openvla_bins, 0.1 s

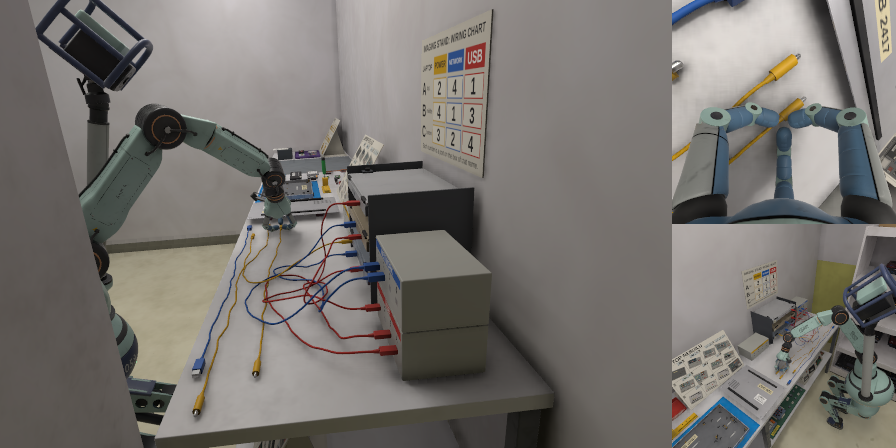R -195 11 1425, 1 67 75, 81 -44 38, 13, tips 0 -15 132, 12 7 131, -12 7 131. Base. Camera 448, -6 -95 -31

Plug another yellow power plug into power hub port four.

128 130 129 128 128 128 24 128 128 129 130 129 129 127 128 130 128 128 128
